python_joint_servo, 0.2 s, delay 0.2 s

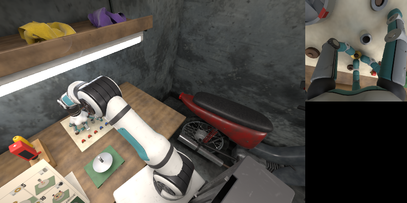R joints -21 44 82 0 54 -135, 645 221 17, 0 0 -100, -91 41 0, 22, tips 0 -19 132, 100 -33 139, 11 16 132, -11 15 132, -100 -32 139. Torso joints 632. Base. Camera 7 139 730, 56 -43 -71, -61 -79 0
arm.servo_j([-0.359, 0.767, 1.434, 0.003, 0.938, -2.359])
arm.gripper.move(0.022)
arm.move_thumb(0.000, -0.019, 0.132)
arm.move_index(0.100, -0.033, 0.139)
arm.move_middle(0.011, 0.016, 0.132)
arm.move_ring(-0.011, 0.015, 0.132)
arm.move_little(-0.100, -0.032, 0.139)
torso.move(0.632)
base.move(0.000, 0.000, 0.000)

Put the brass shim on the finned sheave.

arm.servo_j([-0.361, 0.727, 1.454, 0.003, 0.959, -2.356])
arm.gripper.move(0.007)
arm.move_thumb(0.000, -0.017, 0.131)
arm.move_index(0.097, -0.032, 0.141)
arm.move_middle(0.010, 0.014, 0.131)
arm.move_ring(-0.009, 0.013, 0.130)
arm.move_little(-0.097, -0.031, 0.140)
